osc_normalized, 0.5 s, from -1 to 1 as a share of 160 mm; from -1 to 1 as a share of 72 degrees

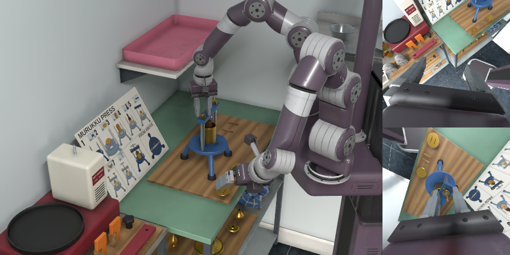R 398 -309 280, 0 0 -100, 97 24 0, 32. L 327 242 350, 40 -55 -73, -91 -31 -26, 94. Base. Camera 472 1497 1269, -2 -86 -50, -100 2 0

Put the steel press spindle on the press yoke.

[-0.045, -0.284, 0.197, -0.045, -0.012, -0.006, 0.31, -0.002, 0.002, 0.000, 0.000, 0.000, 0.000, -1.00, 0.000, 0.000, 0.000]
